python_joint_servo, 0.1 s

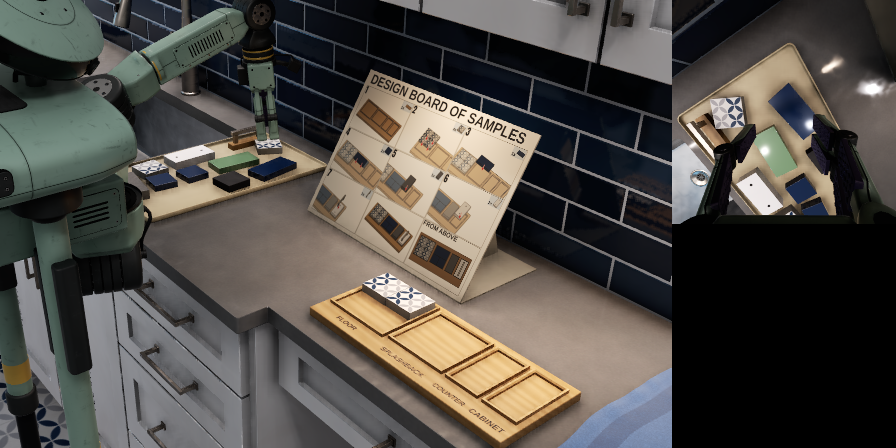R joints -68 110 75 68 73 106 25, 739 285 1015, 8 -6 -100, -53 -85 1, 70. Torso joints 577. Base. Camera -259 -1144 1681, 57 68 -46, 77 -63 3
arm.servo_j([-1.183, 1.919, 1.314, 1.193, 1.275, 1.844, 0.438])
arm.gripper.move(0.070)
torso.move(0.577)
base.move(0.000, 0.000, 0.000)

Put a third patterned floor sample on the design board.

arm.servo_j([-1.069, 1.919, 1.382, 0.931, 1.345, 1.833, 0.523])
